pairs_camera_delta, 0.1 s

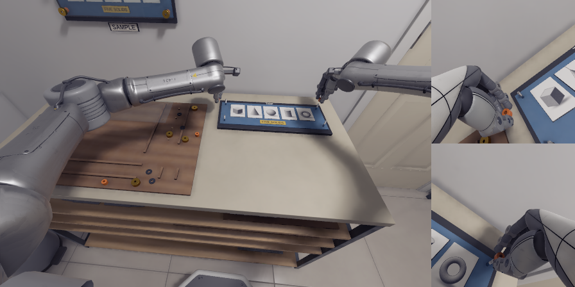R 430 -185 754, 0 67 75, 9 -74 66, 8, tips 16 38 135, 26 62 136, 6 63 134, -11 45 62. L 6 -184 743, 0 68 74, -12 73 -67, 8, tips 16 -38 134, 26 -62 135, 7 -61 135, -11 -45 64. Base. Camera 515, 0 -66 -75

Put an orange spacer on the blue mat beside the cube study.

R: position x=+0 y=+0 z=+0 grip=-8 thumb thumb_x=-2 thumb_y=+5 thumb_z=-2 index index_x=-1 index_y=-5 index_z=-1 middle middle_x=+1 middle_y=-2 middle_z=+0 ring ring_x=+0 ring_y=-1 ring_z=+0 | L: position x=+29 y=-21 z=+23 rotation rx=+0.7 ry=-1.0 rz=-1.1 grip=-8 thumb thumb_x=+0 thumb_y=-6 thumb_z=-2 index index_x=-1 index_y=+3 index_z=-1 middle middle_x=+0 middle_y=+3 middle_z=-1 ring ring_x=+0 ring_y=-1 ring_z=-1 | base forward=+0 left=+0 turn_left=+0.0
